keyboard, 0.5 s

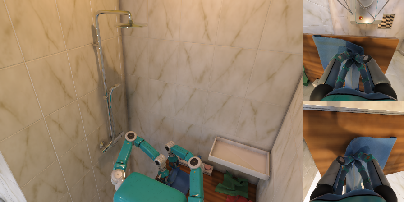R 195 1289 1147, 21 97 -11, 27 -17 -95, 6, tips 0 -6 125, 12 0 124, 0 13 122, -14 0 122. L 108 1287 996, 22 97 -12, -94 17 -29, 6, tips 0 8 124, 11 0 124, 0 -11 122, -13 0 123. Base. Camera 1357, 0 49 87, 100 0 0

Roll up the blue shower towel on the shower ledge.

R> a38 f37 w19 i2 j5 x5 L> a37 f37 w20 i2 j4 x5
